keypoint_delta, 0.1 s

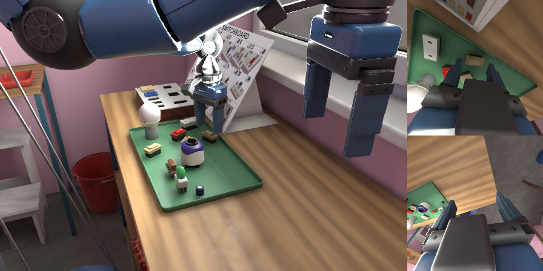R 156 177 361, 0 100 0, 17 0 -99, 94. L 8 400 826, 1 100 0, 69 -1 -73, 59. Base. Camera 457, -1 46 89, 100 2 0

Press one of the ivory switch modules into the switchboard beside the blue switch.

R500500500 L501506500499500501499500501 B500500500
